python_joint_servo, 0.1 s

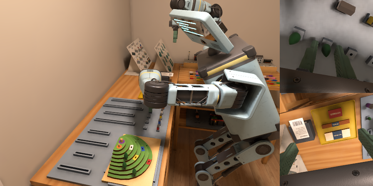R joints 26 142 42 105 149 -98 42, 352 -251 395, 0 0 -100, 0 100 0, 110. L joints 128 27 -101 109 94 -81 91, 457 81 43, 0 0 -100, -17 99 0, 31. Torso joints 353. Base. Camera 288 1016 635, 21 -86 -46, -97 -23 -2
right.servo_j([0.457, 2.477, 0.731, 1.827, 2.599, -1.709, 0.736])
right.gripper.move(0.110)
left.servo_j([2.240, 0.469, -1.762, 1.908, 1.637, -1.411, 1.592])
left.gripper.move(0.031)
torso.move(0.353)
base.move(0.000, 0.000, 0.000)

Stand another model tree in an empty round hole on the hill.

left.servo_j([2.239, 0.475, -1.760, 1.914, 1.632, -1.405, 1.594])
left.gripper.move(0.012)
